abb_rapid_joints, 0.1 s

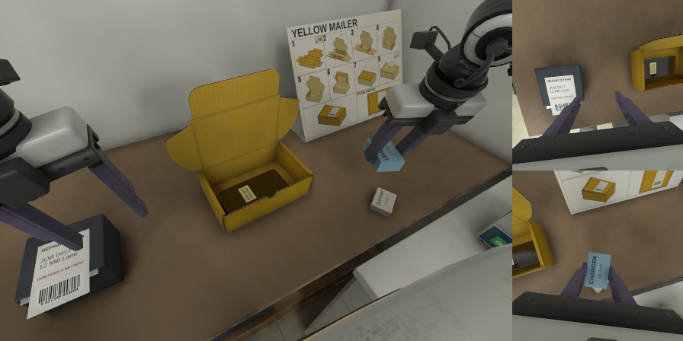R joints 101 92 -86 128 -94 93 -125, 367 -418 113, 25 -9 -96, -34 -94 0, 49. L joints 105 39 -87 115 -74 88 -97, 388 102 142, 2 -14 -99, 12 -98 14, 84. Torso joints 291. Base. Camera 144 -31 440, 63 -27 -73, -39 -92 0
T_ROB_R: MoveAbsJ [100.9,92.4,-86.3,128.0,-94.1,93.3,-125.3], vmax, fine, tool0;
T_ROB_R: g_MoveTo 48.6;
T_ROB_L: MoveAbsJ [104.9,39.3,-87.4,114.5,-73.7,88.2,-96.7], vmax, fine, tool0;
T_ROB_L: g_MoveTo 84.4;
Set_torso [291.0];
Set_base [0.0,0.0,0.0];

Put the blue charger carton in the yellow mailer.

T_ROB_R: MoveAbsJ [99.7,84.5,-85.2,130.1,-93.0,93.3,-120.0], vmax, fine, tool0;
T_ROB_R: g_MoveTo 42.9;
T_ROB_L: MoveAbsJ [104.8,39.4,-87.4,114.6,-73.7,88.2,-96.7], vmax, fine, tool0;
Set_base [-0.1,0.0,0.0];
